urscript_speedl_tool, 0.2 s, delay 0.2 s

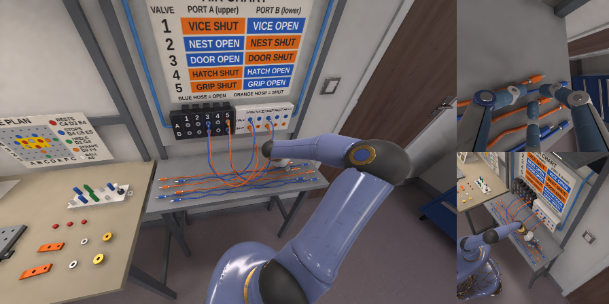R 301 570 574, 53 72 45, 84 -35 -42, 22, tips 0 -19 147, 16 10 147, -16 10 147. Base. Head -10 41. Camera 617, 0 66 75, 100 0 0

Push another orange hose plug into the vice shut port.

speedl(in_tool([0.002, -0.006, -0.005, 0.00, 0.00, 0.00]), a=5)
rq_move(216)
set_thumb([0.000, 0.000, 0.000])
set_index([0.000, 0.000, 0.000])
set_middle([0.000, 0.000, 0.000])
set_base([0.000, 0.000, 0.00])
set_head([0.00, 0.00])
